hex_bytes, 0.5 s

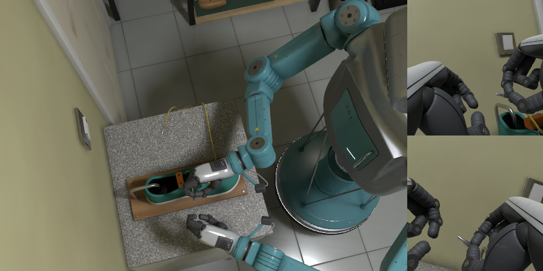R -52 1230 241, -53 69 -49, -81 -59 5, 0, tips 18 39 106, 19 52 108, 7 45 62. L -41 1239 190, -55 56 61, 77 62 12, 1, tips 17 -36 106, 18 -59 108, 6 -44 74. Base. Camera 1400, -1 95 32, 100 2 0

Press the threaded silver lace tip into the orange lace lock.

8918817798518AC6E2FFA8008008008008008008008008007F77DE7BD7C27BC6BDFE2800800800800800800800800800800800800
